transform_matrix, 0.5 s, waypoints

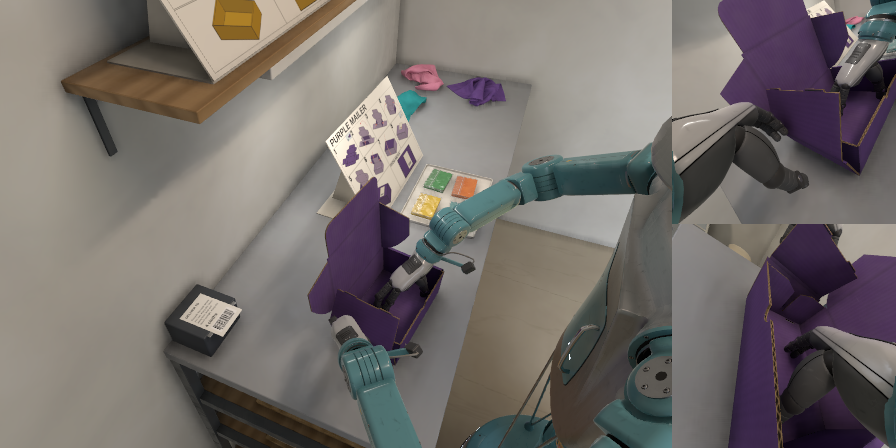R 482 -29 795, 3 1 -100, 57 82 3, 96, tips 15 -11 122, 21 106 124, 4 106 125. L 499 179 878, -1 -30 -95, -87 47 -14, 66, tips 15 -6 125, 22 -87 125, 4 -87 125. Base. Camera 279 606 1667, 38 -62 -68, -86 -50 -2
right matrix: -0.824 0.566 0.026 0.482 0.567 0.824 0.013 -0.029 -0.014 0.026 -1.000 0.795; gripper: 0.096; thumb: 0.015 -0.011 0.122; index: 0.021 0.106 0.124; middle: 0.004 0.106 0.125
left matrix: -0.489 -0.872 -0.008 0.499 -0.830 0.468 -0.303 0.179 0.268 -0.142 -0.953 0.878; gripper: 0.066; thumb: 0.015 -0.006 0.125; index: 0.022 -0.087 0.125; middle: 0.004 -0.087 0.125
base: 0.000 0.000 0.000

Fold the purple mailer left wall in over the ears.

right matrix: -0.824 0.567 -0.004 0.479 0.567 0.823 -0.013 -0.032 -0.004 -0.012 -1.000 0.778; gripper: 0.087; thumb: 0.015 -0.006 0.124; index: 0.021 0.107 0.124; middle: 0.004 0.105 0.128
left matrix: -0.757 -0.654 0.003 0.509 -0.648 0.750 -0.132 0.142 0.084 -0.102 -0.991 0.883; gripper: 0.067; thumb: 0.015 -0.007 0.125; index: 0.023 -0.089 0.125
